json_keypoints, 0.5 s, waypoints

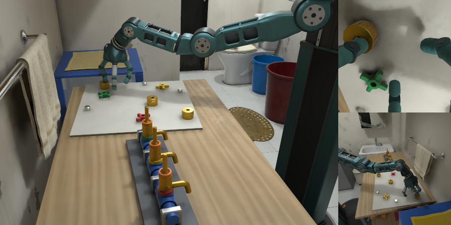R 544 -492 45, 6 -7 -100, -54 84 -9, 77, tips 0 -48 152, 40 23 153, -40 23 152. Base. Camera 968 602 504, -47 -75 -46, -85 53 0
{"arm": {"points": [536.6, -483.0, 164.5, 570.1, -532.6, 49.6, 517.9, -451.0, 40.4], "thumb": [0.0, -47.6, 152.3], "index": [40.4, 23.3, 152.6], "middle": [-40.4, 23.3, 152.5]}, "base": [0.0, 0.0, 0.000]}

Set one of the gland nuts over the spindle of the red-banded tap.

{"arm": {"points": [500.8, -445.7, 162.7, 533.6, -493.3, 47.1, 482.2, -412.8, 39.1], "thumb": [0.0, -45.1, 152.3], "index": [40.2, 23.5, 152.7], "middle": [-40.2, 23.4, 152.5]}, "base": [-0.2, 0.0, 0.000]}
